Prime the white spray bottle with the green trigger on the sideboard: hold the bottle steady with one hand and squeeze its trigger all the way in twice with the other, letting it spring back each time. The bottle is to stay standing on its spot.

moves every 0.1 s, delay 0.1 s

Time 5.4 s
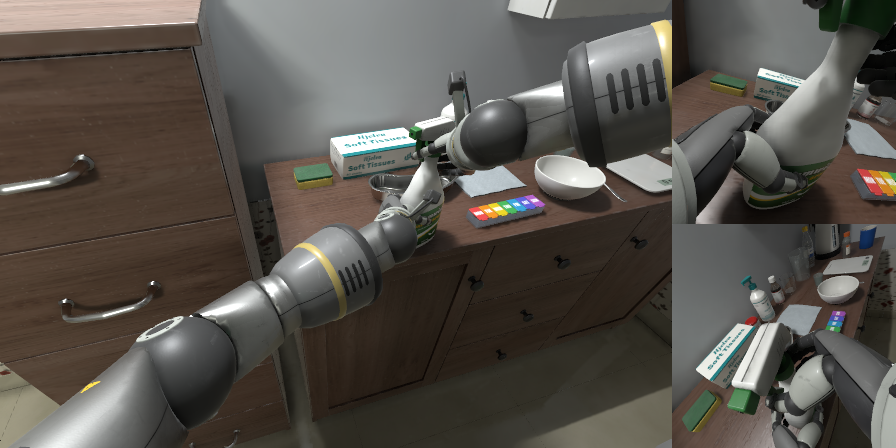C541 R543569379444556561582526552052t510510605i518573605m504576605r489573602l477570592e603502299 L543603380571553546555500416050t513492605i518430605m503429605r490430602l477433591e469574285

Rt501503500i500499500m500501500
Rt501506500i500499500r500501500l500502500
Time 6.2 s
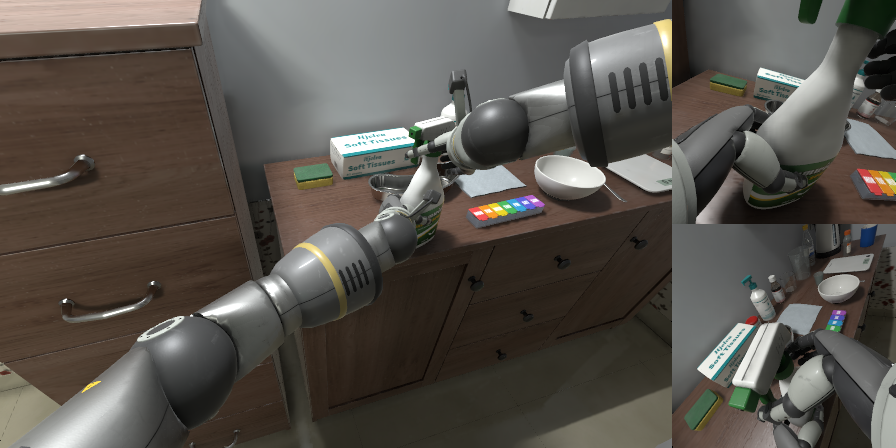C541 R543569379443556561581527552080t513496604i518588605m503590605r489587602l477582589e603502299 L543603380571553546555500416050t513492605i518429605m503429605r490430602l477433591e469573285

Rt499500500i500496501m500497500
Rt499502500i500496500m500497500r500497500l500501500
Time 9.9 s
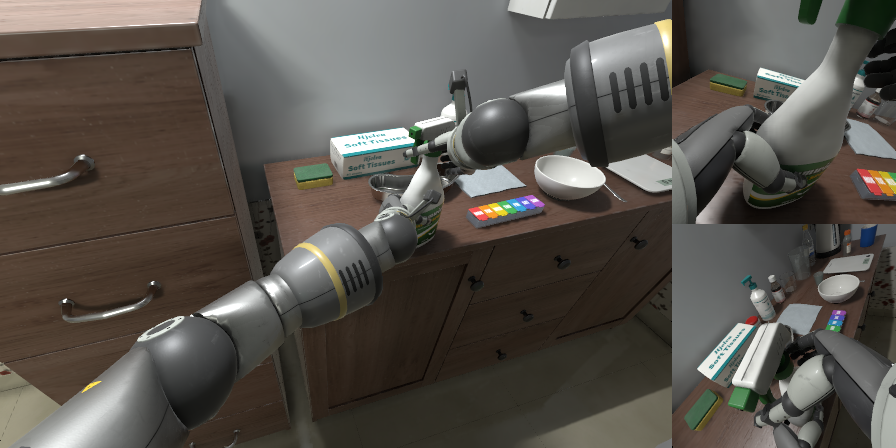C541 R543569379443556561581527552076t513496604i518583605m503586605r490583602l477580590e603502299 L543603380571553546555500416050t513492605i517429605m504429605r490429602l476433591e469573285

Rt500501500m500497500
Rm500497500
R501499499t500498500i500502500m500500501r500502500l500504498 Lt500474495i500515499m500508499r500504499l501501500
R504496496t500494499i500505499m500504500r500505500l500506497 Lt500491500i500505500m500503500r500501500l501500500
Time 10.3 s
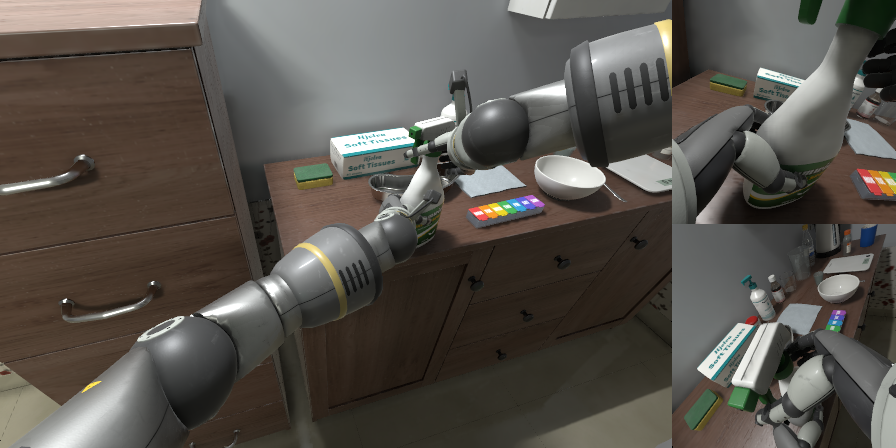C541 R543569379443556560581527552074t513497604i518582605m503583605r490583602l477581590e604502299 L543603380571553546555500416050t513492605i517429605m504429605r490429602l476433591e469573285

R509491491t500493499i500507499m500506500r500507500l500506497 Lt500501500i500499500m500499500r500499500l500499500
R514486486l499505497
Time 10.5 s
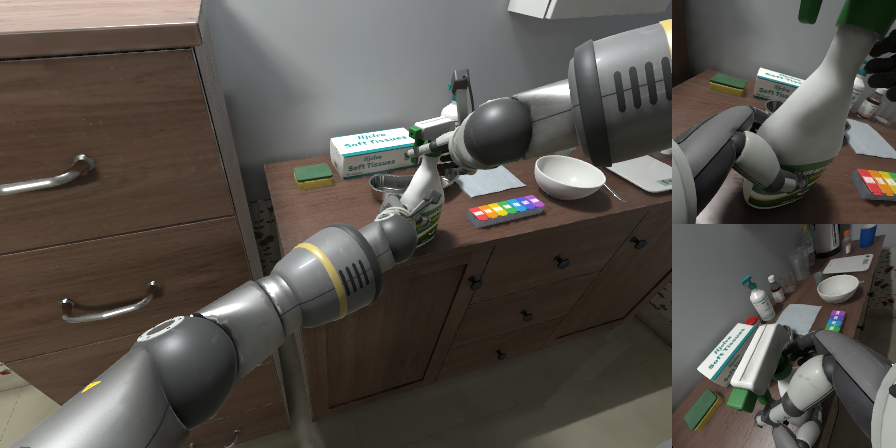C541 R544568377443556561581527552080t513493604i518586605m503586605r490586602l477584588e606502296 L543603380571553546555500416052t513493605i518428606m503428606r489429602l477433591e469573285

R519484483 Li500499500m500499500r500499500l499499500
R521483482 Lt500500499i500499500m500499500r500499500l500498500
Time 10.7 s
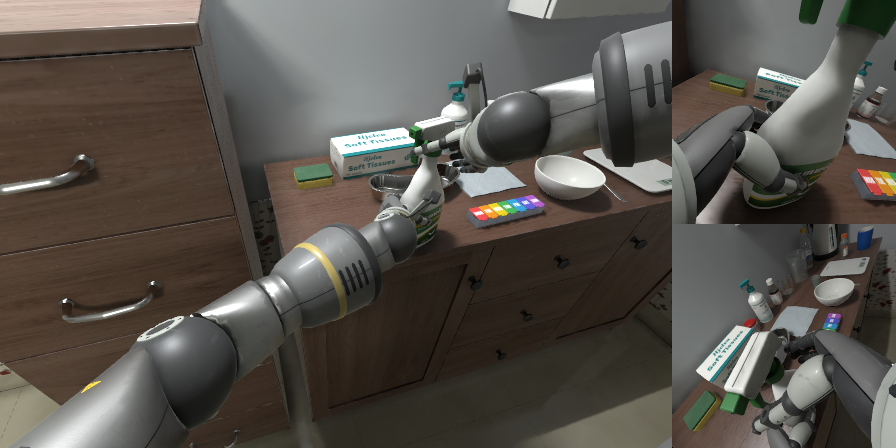C541 R548565374443556561581527552081t513490603i518590604m503589605r490590602l477586587e612503291 L543603380571553546555500416054t513494605i518427605m503427606r489428602l477432591e469573285

R521482482 L499499499t500502500i500497500m500497500r500497500l500496500
R522483483 L491492494t500507500i500493500m500493500r500494500l500492500e480497504
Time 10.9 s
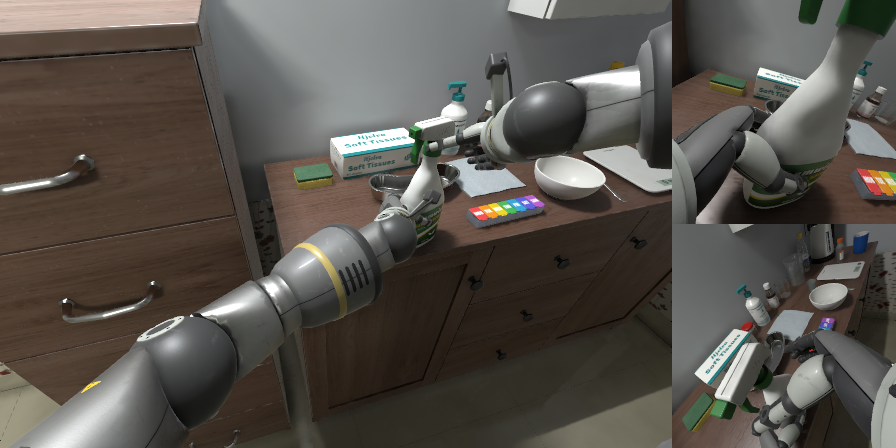C541 R553561370443556561581527552081t513489603i518590604m503589605r490590602l477585587e618505284 L543603380571553546555500416055t513494604i518426605m503426606r489427602l477431591e469574285

R523484484 L481485488t500509500i500491500m500491500r500491500l500491499e462491508
R521486487 L470479483t500509500i500493500m500490500r500490500l501492498e450488507
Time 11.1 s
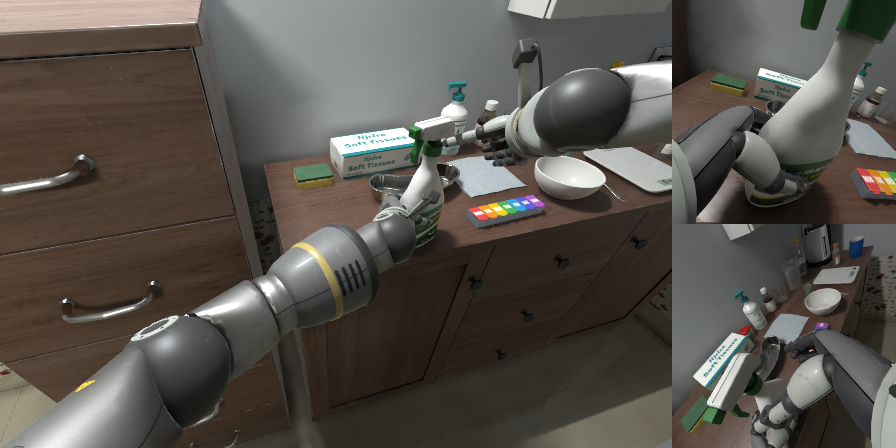C541 R558557366443556561581527552081t513489603i518590604m503589605r490590602l477585587e624510277 L541601378571553546555500416064t513498604i518422606m503422606r489423602l476425591e461572287

R519489490 L465475479t500509499i500493499m500490499r500490500l500491496e447495500
R515493494e512526485 L463473477t500508499i500494499l500491495e449499494
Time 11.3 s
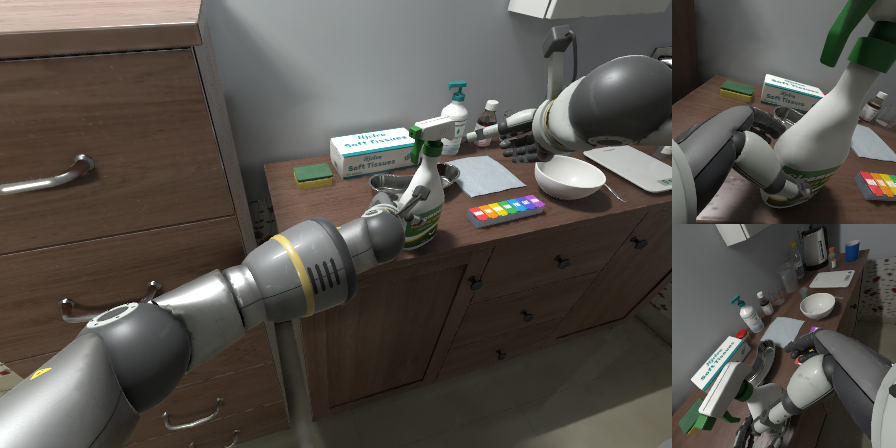C541 R563554364443556560581527552081t513489603i518590604m503589605r490590602l477585587e628519273 L534596374571553546555500416076t513504604i518416605m503415606r489416602l477420590e449570287

R510496497 L465475478r500495500e455497492
R505497499 L478483487m500499500
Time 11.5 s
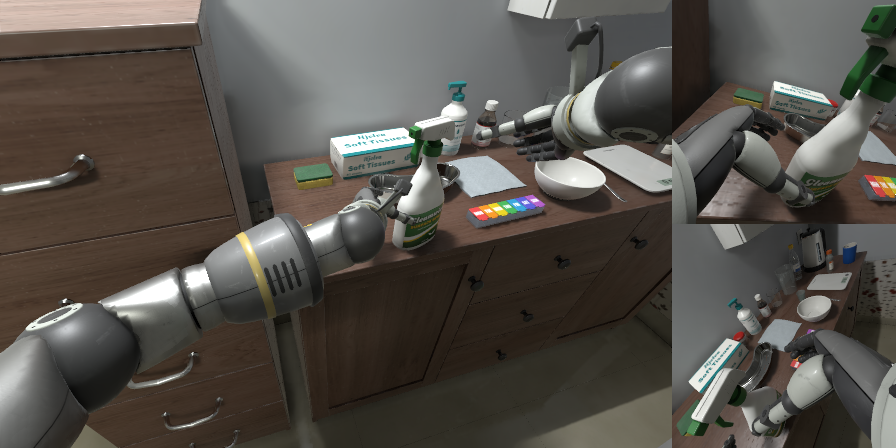C541 R565553363443556560581527552081t513489603i518590604m503589605r490590602l477585587e629521270 L526590368571553546555500416081t513510603i518412604m503411605r489412602l477415587e439570285

R502499499 L493494496
L501500501500501500500
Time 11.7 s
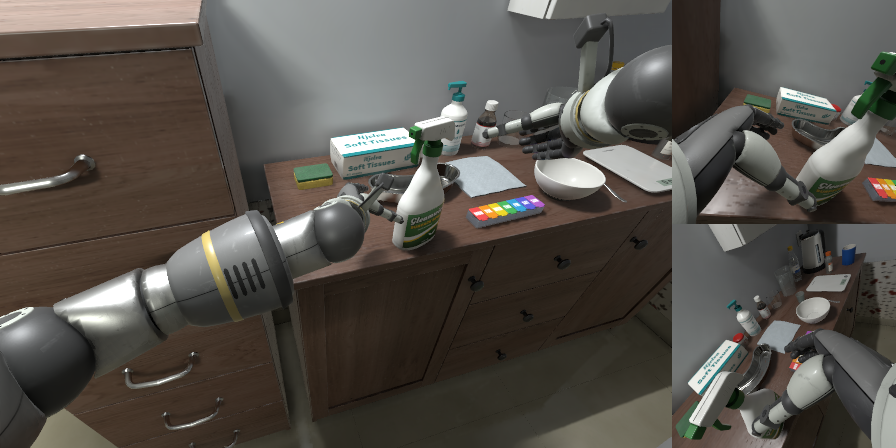C541 R566552363443556560581527552081t513489603i518590604m503589605r490590602l477585587e630521270 L522587366571553546555500416081t513511603i518411604m503410605r489410602l477415587e437570285

L500500501
hold
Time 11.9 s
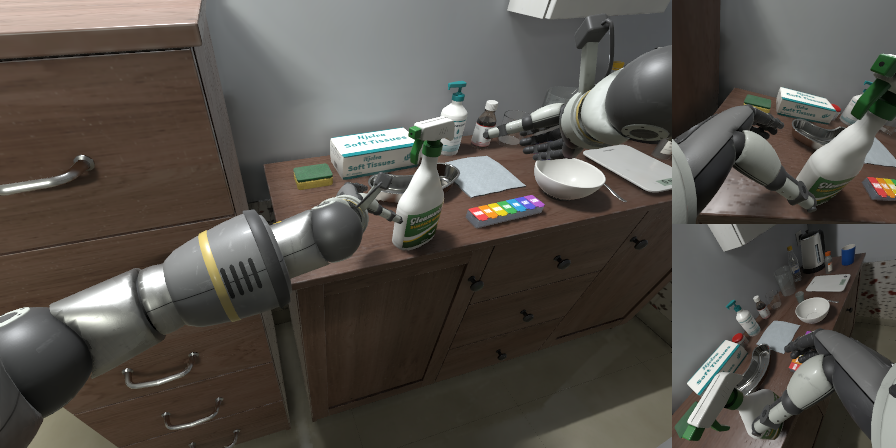C541 R566553362443556560581527552081t513489603i518590604m503589605r490590602l477585587e629521270 L522588366571553546554500416081t513511603i518411604m503410605r489410602l477415587e437570284

hold
hold
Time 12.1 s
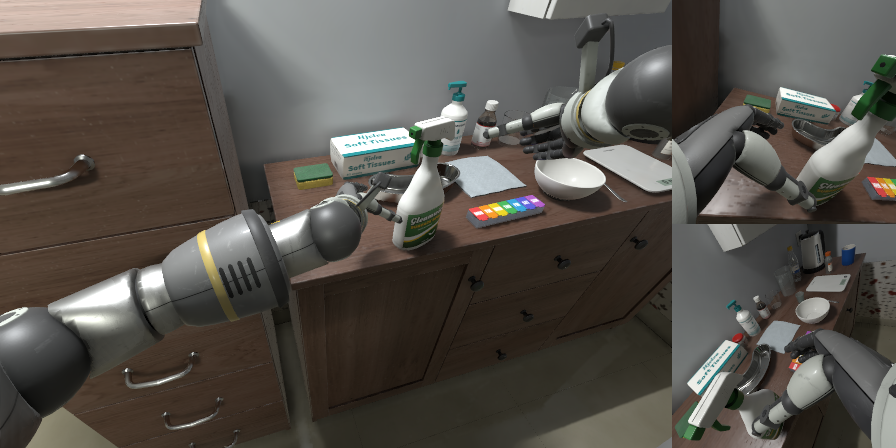C541 R566552362443556560581527552081t513489603i518590604m503589605r490590602l477585587e630521270 L522587366571553546554500416081t513511603i518411604m503410605r489410602l477415587e437570285

hold
L501500500
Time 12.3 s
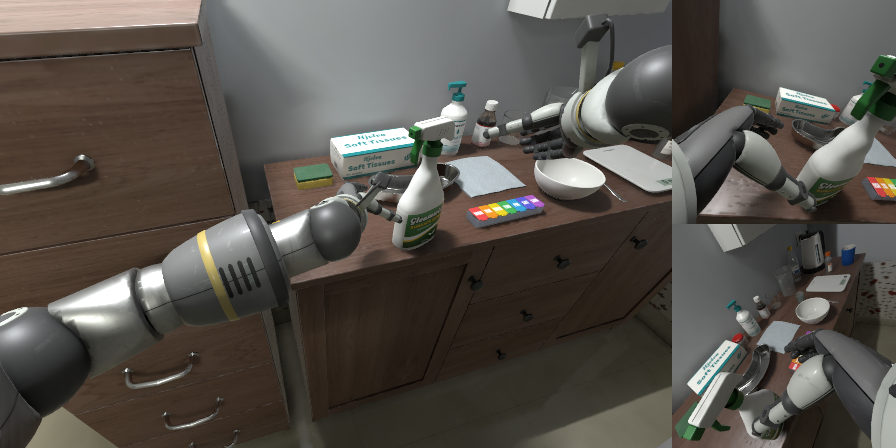C541 R566553362443556560581527552081t513489603i518590604m503589605r490590602l477585587e630521270 L522587366571553546554500416081t513511603i518411604m503410605r489410602l477415587e437570285

hold
hold
